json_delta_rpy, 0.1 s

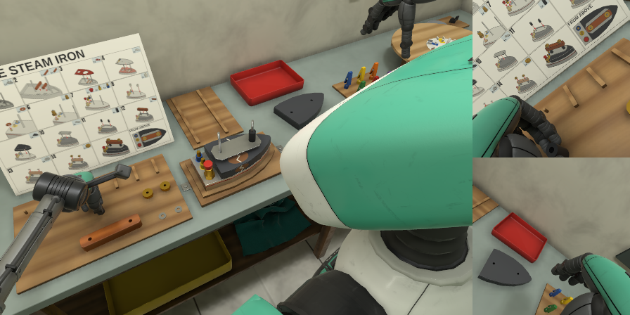R 381 -416 303, 0 0 -100, 98 -20 0, 96, tips 15 -12 123, 21 106 124, 4 106 125, -13 107 122, -28 104 102. L 600 247 36, 0 0 -100, -98 20 0, 11, tips 15 -33 125, 21 -60 126, 4 -57 126, -13 -52 121, -28 -54 109. Base. Camera 73 240 655, 53 -40 -75, -63 -78 -2

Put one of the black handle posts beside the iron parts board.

{"left": {"position": {"x": 0.0, "y": -0.1, "z": -0.7}, "grip": 0.00}}
